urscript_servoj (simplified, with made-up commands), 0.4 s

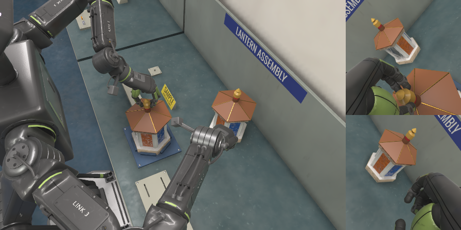R joints 108 65 -112 108 86 -47 16, 502 -259 1010, 0 0 -100, 87 50 0, 17, tips 17 24 106, 17 69 108, 6 43 74, -10 40 66, -21 39 59. L joints 111 22 -109 131 59 -72 100, 370 3 1008, -1 0 -100, -95 30 1, 19, tips 18 -30 124, 23 -66 125, 5 -64 124, -9 -41 58, -21 -40 52. Torso joints 444. Base. Camera 217 -588 1731, 24 56 -80, 92 -40 0
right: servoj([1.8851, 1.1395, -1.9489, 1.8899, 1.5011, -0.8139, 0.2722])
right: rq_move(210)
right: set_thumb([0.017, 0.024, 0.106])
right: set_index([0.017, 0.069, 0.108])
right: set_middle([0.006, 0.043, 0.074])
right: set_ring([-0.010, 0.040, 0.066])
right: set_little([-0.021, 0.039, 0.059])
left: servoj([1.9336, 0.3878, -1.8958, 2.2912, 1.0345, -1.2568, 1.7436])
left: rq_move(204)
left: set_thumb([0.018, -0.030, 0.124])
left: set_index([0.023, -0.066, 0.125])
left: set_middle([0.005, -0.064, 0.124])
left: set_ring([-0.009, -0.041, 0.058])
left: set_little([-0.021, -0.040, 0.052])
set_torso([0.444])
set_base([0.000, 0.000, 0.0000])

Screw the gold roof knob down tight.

right: servoj([1.8860, 1.1411, -1.9487, 1.8913, 1.5016, -0.8149, 0.2716])
right: set_thumb([0.016, 0.024, 0.106])
right: set_index([0.017, 0.070, 0.108])
right: set_middle([0.007, 0.043, 0.074])
right: set_ring([-0.010, 0.040, 0.065])
left: servoj([1.9741, 0.5689, -1.9942, 2.2192, 1.2324, -0.7114, 0.8533])
left: rq_move(244)
left: set_thumb([0.012, -0.041, 0.120])
left: set_index([0.023, -0.059, 0.123])
left: set_middle([0.006, -0.060, 0.123])
left: set_ring([-0.010, -0.042, 0.057])
left: set_little([-0.021, -0.041, 0.052])
set_base([0.000, 0.000, -0.0003])
